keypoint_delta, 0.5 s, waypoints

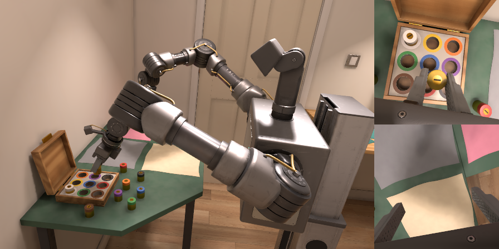R -148 491 1127, 0 100 0, 20 0 98, 110. L -292 544 815, -46 89 7, 15 0 99, 28. Base. Camera 642, 3 40 92, 100 -7 0

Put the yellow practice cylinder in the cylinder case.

R500500500 L427528500492500463503500518
